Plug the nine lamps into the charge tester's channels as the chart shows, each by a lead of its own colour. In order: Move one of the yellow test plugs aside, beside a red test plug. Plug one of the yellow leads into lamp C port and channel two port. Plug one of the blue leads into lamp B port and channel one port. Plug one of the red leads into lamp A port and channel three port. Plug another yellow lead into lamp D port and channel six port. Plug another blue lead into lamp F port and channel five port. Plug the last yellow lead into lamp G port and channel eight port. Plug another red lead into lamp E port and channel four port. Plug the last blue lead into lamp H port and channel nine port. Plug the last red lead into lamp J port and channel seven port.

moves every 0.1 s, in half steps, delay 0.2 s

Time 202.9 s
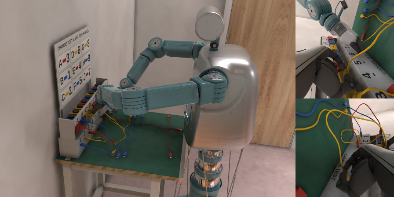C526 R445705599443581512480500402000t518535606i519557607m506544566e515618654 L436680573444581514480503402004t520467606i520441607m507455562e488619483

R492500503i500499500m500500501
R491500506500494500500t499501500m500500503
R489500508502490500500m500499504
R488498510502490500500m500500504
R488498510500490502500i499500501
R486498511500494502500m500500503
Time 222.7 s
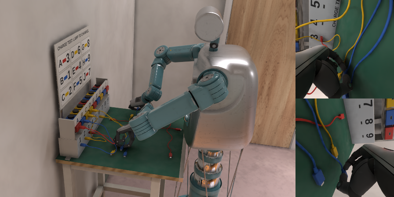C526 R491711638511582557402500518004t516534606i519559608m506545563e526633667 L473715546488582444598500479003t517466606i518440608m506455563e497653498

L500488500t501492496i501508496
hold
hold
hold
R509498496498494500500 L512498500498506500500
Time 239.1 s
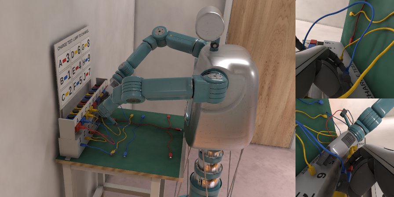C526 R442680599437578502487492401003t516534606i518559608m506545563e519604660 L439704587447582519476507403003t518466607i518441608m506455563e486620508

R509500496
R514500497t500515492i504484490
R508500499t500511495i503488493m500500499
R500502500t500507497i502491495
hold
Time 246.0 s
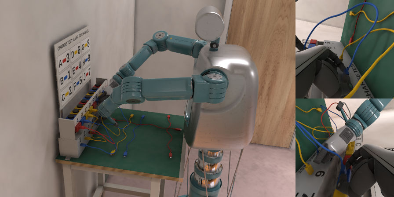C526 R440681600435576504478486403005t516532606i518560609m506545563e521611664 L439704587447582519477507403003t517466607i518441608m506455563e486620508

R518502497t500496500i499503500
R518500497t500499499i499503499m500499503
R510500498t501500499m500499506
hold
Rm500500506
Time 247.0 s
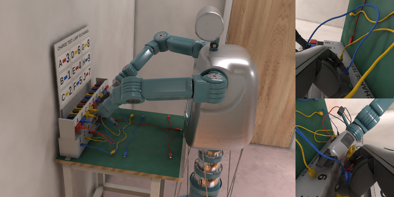C526 R444681599436577504479487403011t517529606i517565608m506544573e522611666 L439704587447582519477507403003t516466607i518441608m506455563e486620508

R506502499518488489500
R504502501513492492500
R500500502505496495500
R500502502
hold
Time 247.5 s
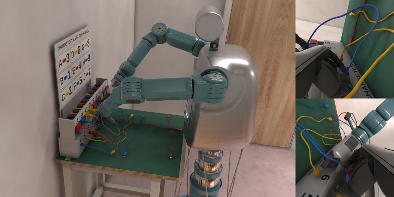C526 R445681599441580507487499401011t517529606i517565608m506544574e518598657 L439704587447582519477507403003t516466607i518441608m506455563e486620508

Rt501505500i501495500
hold
Ri501495500
Rt500502500
hold
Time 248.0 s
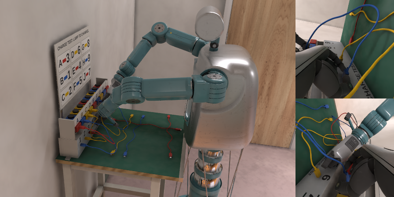C526 R445681599441581507487499401004t518533607i518561608m506544574e518597657 L439704587447582519477507403003t516466607i518441608m506455563e486620508

Rt500498499i500498499
Rt500502498i500495498m500500498
Rt500499500i500499500m500499500
Rt500503499i500497499m500500499
Rt500500501i500502501m500500501
hold
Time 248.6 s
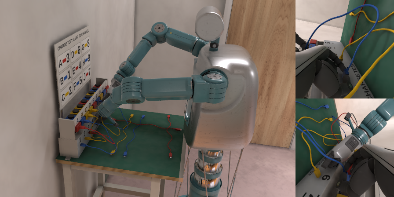C526 R445681599441581507487499401000t518535606i519557607m507544573e518597657 L439704587447582519477507403003t516466607i518441608m506455563e486620508

hold
R498500500
R494500503
R492500503
R492500501502502500500
R492498501
R490498502500504500500i499501501
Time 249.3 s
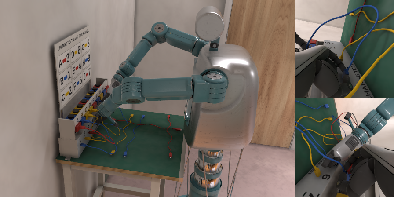C526 R445681600442581508486500401001t519535606i519559607m507544574e517597656 L439704587447582519477507403003t516466607i518441608m506455563e486620508

R489498504t498500501
R487498505
R483498507t497500501
R481498508t497499501i499501501
R481498508
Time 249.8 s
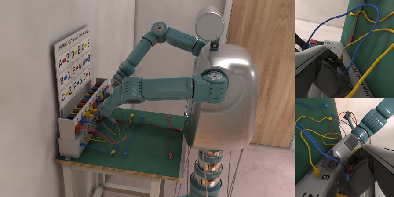C526 R445681599442581508485500401001t519535606i518559607m507544574e517597655 L439704587447582519477507403003t516466607i518441608m506455563e486620508

R483500505t496499501
Rt496499501
R481500506i499502502
hold
Rt495499501
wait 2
R487500505t494499502 L496500501t500491496i502509495
R491500504i499503503 L498500500t501500500i500501500
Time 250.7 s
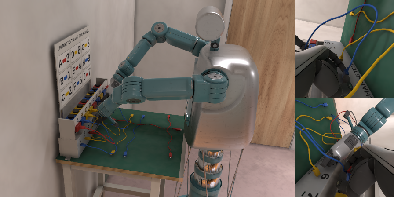C526 R444681599442581508485500401001t519535606i518559607m507544574e517597655 L439704587447582519477507403003t516466607i518441608m506455563e486620508

R496502501 Lt500501500i500499500
R498502500t494495502i498506502 Lt500502500i500498500
Rt494491502i498508501 Lt499503500i499497500
R496500501t496491501i500504498 Lt499504501i499497500
Rt496491501i500501498 L500500500t499503500i499497500
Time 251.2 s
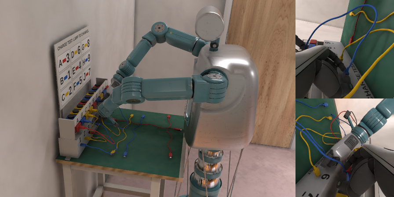C526 R445681599442581509485500401004t516534607i517563610m507544574e517597656 L439704587447582519477507403006t517468607i518439608m506455563e486620507

Rt501497500 Lt501501500i500497500m500501503
Rt504502499i500499500 Lt501500499m500500506
Ri500499500 Li500499499m500500506
Rt503503499 Lt501500499i500500499m500500506
Lm500501505
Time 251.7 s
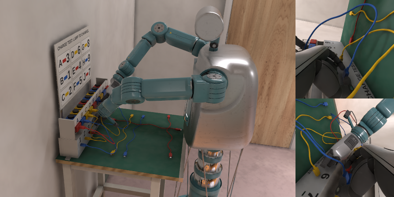C526 R444681599442581509485500401012t515527607i517565608m507544574e517597656 L438704587446582519477507403011t517471607i518435608m506456567e486620507

Lm500501504
Lm500501503
Lm500500502
hold
hold
R502500500
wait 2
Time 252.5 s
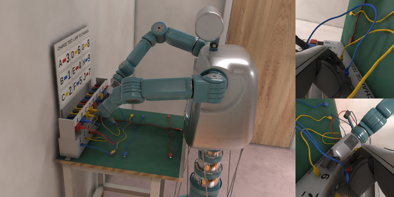C526 R444681599442581509485500401010t517529606i517565608m507544574e517597656 L438704587446582519477507403010t517471606i518435608m506457574e486620507

hold
R511488502 L508488499
R523478506 L517476495
R536472520500502500500 L527462491
R545476532500506500500 L534452488
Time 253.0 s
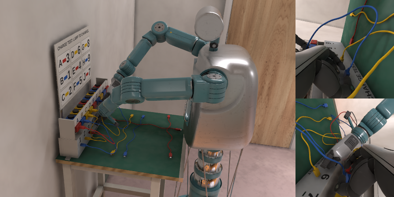C526 R447679600442581509485500401010t517529606i517565608m507544574e519595658 L440701586447582519477507403010t517471606i518435608m506457574e485618505

R543486537500518500500 L538438483
R537494534500530500500e531514549 L543430480
R530502529500536498500 L548424475500498500500
R522502522500538498500 L553424470500496500500
R520506521500540498500 L560436462498486498500e516482430
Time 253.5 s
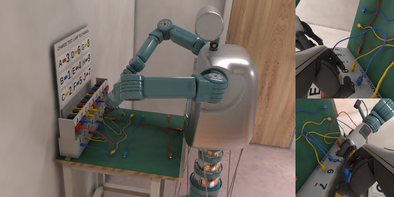C526 R457675609445581520466500406010t517529606i517565608m507544574e527596670 L450685582446582519477507403010t517471606i518435608m506457574e486609490

R520506521500540500500 L561452456496476499500e517502436
R520506521500538500500 L552476454496468499500e515520448
R518504521500538500500 L543496456496464501500e510528468
R518506521500540500500 L539510460496464501500
R518508521500540500500 L535512461496464501500
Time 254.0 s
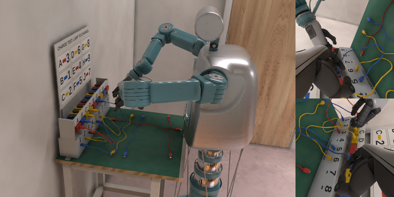C526 R462677615455581537436500423010t517529606i517565608m507544574e529602673 L464675570444583504499504400010t517471606i518435608m506457574e490611476

R518508521500538500500 L535514461496462501500
R520510521500538500500e488508488 L535516461496462501500
R522516518500540500500e483508483 L534522463496464499500
R521522514500540498500 L530526466496464499500
R521528512500540498500 L527536471496464499500
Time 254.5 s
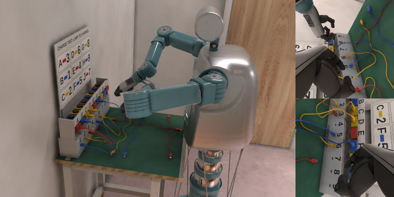C526 R468679621471582550413499451010t517529606i517565608m507544574e526605670 L474679559446582484531502405010t517471606i518435608m506457574e490619475

R521532512500540500500 L526542475496462501500
R523538512502538500500 L524548477498462500500e497548537
R522540510502538500500 L520554478498464500500e501550536
R522540508500538500500 L519556480498464500500e506554533
R522540510500540500500 L517558481500464500500e510556533
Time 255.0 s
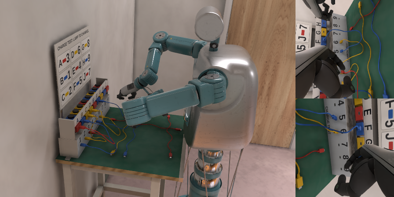C526 R475688624491582557401500484010t517529606i517565608m507544574e520614664 L481690552455582465561500421010t517471606i518435608m506457574e490631483

R524546510500538500500 L509556484500464500500
R522552510500536500500 L497554486498468500500
R516558507500528500500 L476546492498474500500
R511562506500520500500e495542474 L461536499500482500500
R507556503500512500500 L458522504500490500500
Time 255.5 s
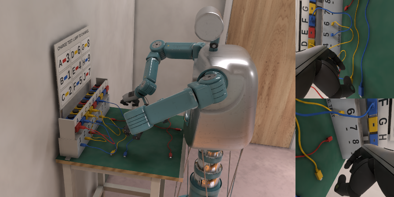C526 R481701627509582556401500517010t517529606i517565608m507544574e518626658 L481704547467582453582499442010t517471606i518435608m506457574e493643490

R504542501500506500500 L464512505
R502524502 L478506504
R500508500
hold
hold
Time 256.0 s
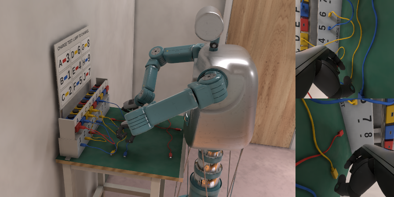C526 R482710627513582556403500522010t517529606i517565608m507544574e518631655 L474708548469582451584499446010t517471606i518435608m506457574e493643491

R500500500
R500506500
R500516500
R500524500
R500526500
R500524500
R500520500
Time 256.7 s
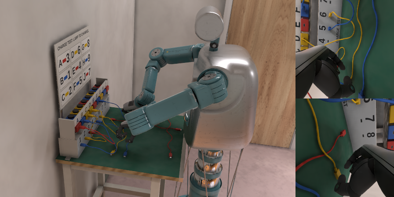C526 R482714627513582556403500522010t517529606i517565608m507544574e518634654 L474708548469582451584499446010t517471606i518435608m506457574e493643491

R500514500
hold
hold
Rt500501500i500497500
Rt500503500i500495500
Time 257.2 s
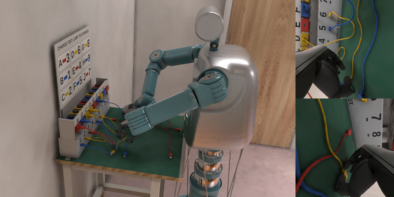C526 R482717627513582556403500522010t517529606i518565608m507544574e518636653 L474708548469582451584500446010t517471606i518435608m506457574e493643491

hold
Rt501504500i501495500
Rt500503500i500495500
Rt500501500
Rt501503498i501495498m500500499
Rt501510494i502490494m500500497
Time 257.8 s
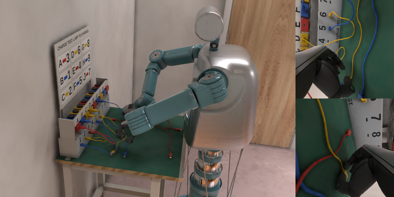C526 R482717627512582556403499522004t517533607i518560608m507544574e518636653 L474708548469582451584499446010t517471606i518435608m506457574e493643491

Rt502515491i503485490
Ri503486491m500500497
Rt502517492i503484491m500500497
Rm500500497
Rt502516491m500500497
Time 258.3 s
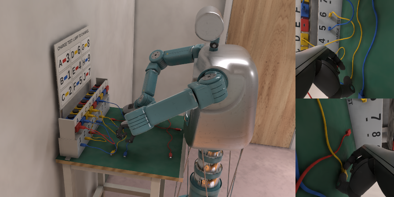C526 R482717627512582556403499523003t518533606i519559607m507544571e518636653 L474708548469582451584499446010t517471606i518435608m506457574e493643491

Rm500500497
hold
Rm500500497
R502504500
R502500500
R502496500m500501498
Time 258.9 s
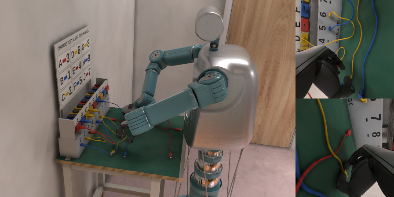C526 R482717627512582556403500522003t518533606i518559608m507544565e518636653 L474708548469582451584499446010t517471606i518435608m506457574e493643491

R502488500502500500500
R500480500t501513493i502487492m500501498
R500476500t501508496i502491495e495480505
R500476500t500507497i501492496
R500478500
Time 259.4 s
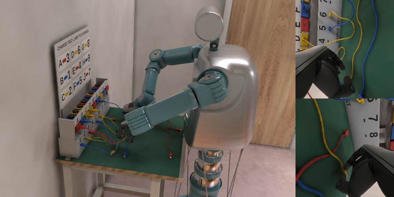C526 R482713627513582556403500522004t518533606i518559608m507545562e518634654 L474708548469582451584499446010t517471606i518435608m506457574e493643491

R500480500i501492496
hold
R500496500
hold
hold
